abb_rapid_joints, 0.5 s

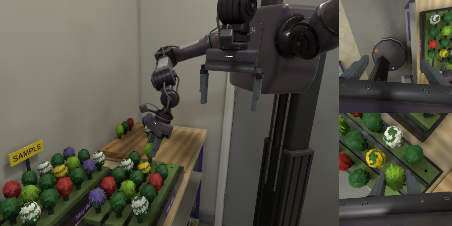R joints 70 31 -96 106 -64 -40 143, 460 -49 161, 37 9 -92, 23 -97 0, 36. L joints 157 62 -135 137 -83 31 -159, 332 260 417, 0 0 -100, 72 -70 0, 110. Torso joints 835. Base. Camera 616 760 546, -26 -93 -28, -96 26 2
T_ROB_R: MoveAbsJ [69.7,30.8,-95.8,105.7,-64.5,-40.2,142.6], vmax, fine, tool0;
T_ROB_R: g_MoveTo 36.4;
T_ROB_L: MoveAbsJ [157.4,62.4,-134.9,137.3,-82.8,30.9,-158.8], vmax, fine, tool0;
T_ROB_L: g_MoveTo 110.0;
Set_torso [835.4];
Set_base [0.0,0.0,0.0];

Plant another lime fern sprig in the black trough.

T_ROB_R: MoveAbsJ [68.6,30.7,-96.6,104.4,-61.9,-40.9,140.5], vmax, fine, tool0;
T_ROB_R: g_MoveTo 32.6;
T_ROB_L: MoveAbsJ [157.4,62.4,-134.9,137.3,-82.8,30.9,-158.9], vmax, fine, tool0;
Set_base [-0.1,-0.1,0.0];
